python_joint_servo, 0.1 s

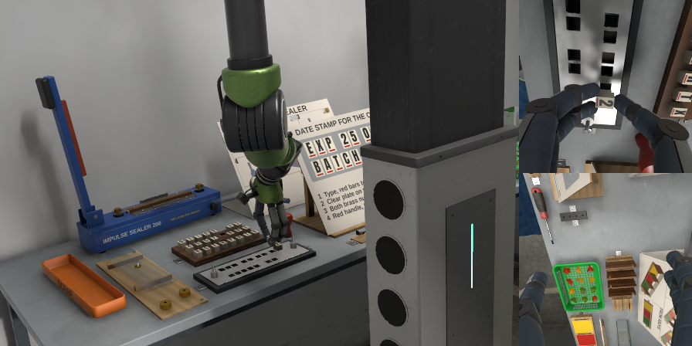R joints 42 64 22 -28 -115 -47, 529 -683 362, 0 0 -100, 100 0 0, 126, tips 0 -75 146, 12 74 147, -12 74 147. L joints -42 -7 81 -35 -48 -120, 384 8 49, 0 0 -100, 100 -1 0, 15, tips 0 17 146, 12 -15 147, -12 -16 147. Torso joints 841. Base. Camera -760 778 605, 80 -53 -28, -57 -82 -9
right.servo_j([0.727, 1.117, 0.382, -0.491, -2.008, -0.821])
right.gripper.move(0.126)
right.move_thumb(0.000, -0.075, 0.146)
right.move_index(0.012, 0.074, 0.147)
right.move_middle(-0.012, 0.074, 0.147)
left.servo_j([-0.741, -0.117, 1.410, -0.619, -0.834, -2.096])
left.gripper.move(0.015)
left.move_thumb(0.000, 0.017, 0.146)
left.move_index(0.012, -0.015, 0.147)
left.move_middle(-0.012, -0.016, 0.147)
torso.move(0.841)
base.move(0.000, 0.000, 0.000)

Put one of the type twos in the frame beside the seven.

right.servo_j([0.727, 1.118, 0.379, -0.491, -2.007, -0.820])
left.servo_j([-0.738, -0.106, 1.357, -0.631, -0.784, -2.087])
left.gripper.move(0.000)
left.move_thumb(0.000, 0.013, 0.144)
left.move_index(0.012, -0.012, 0.146)
left.move_middle(-0.012, -0.012, 0.146)
